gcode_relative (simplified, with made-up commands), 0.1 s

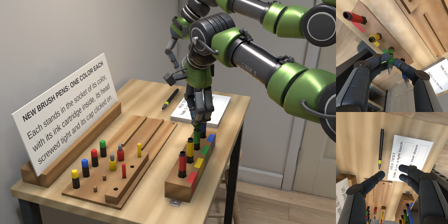R 525 -333 139, 0 1 -100, -97 -25 0, 30, tips 0 -24 145, 12 23 147, -12 23 146. L 400 -35 125, -4 2 -100, 66 -75 -5, 6, tips 0 11 145, 12 -12 146, -12 -13 146. Base. Camera 193 777 585, 29 -83 -47, -94 -33 1

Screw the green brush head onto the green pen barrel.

T1 G91 G1 X0.0 Y0.0 Z0.0 A0.0 B0.0 C0.0 S30.3
T2 G91 G1 X-0.9 Y0.2 Z0.4 A0.3 B0.1 C-4.2 S0.0
